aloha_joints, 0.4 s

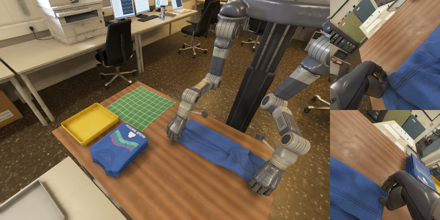R joints -2 11 0 88 -2 -64 3, 515 -181 816, -5 0 -100, 100 0 -5, 17, tips 15 31 124, 21 62 125, 4 63 125, -12 61 122, -28 63 109. L joints -45 18 65 89 3 -67 -33, 502 213 814, -4 0 -100, -98 17 4, 3, tips 16 -43 121, 20 -60 124, 4 -61 124, -12 -59 122, -28 -61 109. Torso joints 642. Base. Camera 977 95 1514, -58 -46 -68, -63 78 1
[-0.787, 0.308, 1.133, 1.551, 0.045, -1.166, -0.575, 0.03, 0.016, -0.043, 0.121, 0.020, -0.060, 0.124, 0.004, -0.061, 0.124, -0.012, -0.059, 0.122, -0.028, -0.061, 0.109, -0.042, 0.190, -0.005, 1.531, -0.031, -1.122, 0.049, 0.17, 0.015, 0.031, 0.124, 0.021, 0.062, 0.125, 0.004, 0.063, 0.125, -0.012, 0.061, 0.122, -0.028, 0.063, 0.109, 0.642, 0.000, 0.000, 0.000]

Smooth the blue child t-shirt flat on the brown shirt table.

[-0.790, 0.303, 1.133, 1.553, 0.042, -1.169, -0.572, 0.00, 0.016, -0.049, 0.119, 0.020, -0.055, 0.123, 0.004, -0.059, 0.123, -0.012, -0.058, 0.122, -0.027, -0.060, 0.109, -0.042, 0.177, -0.005, 1.536, -0.033, -1.114, 0.050, 0.00, 0.017, 0.047, 0.119, 0.021, 0.055, 0.122, 0.004, 0.058, 0.123, -0.012, 0.058, 0.122, -0.028, 0.060, 0.109, 0.641, 0.000, 0.000, 0.000]
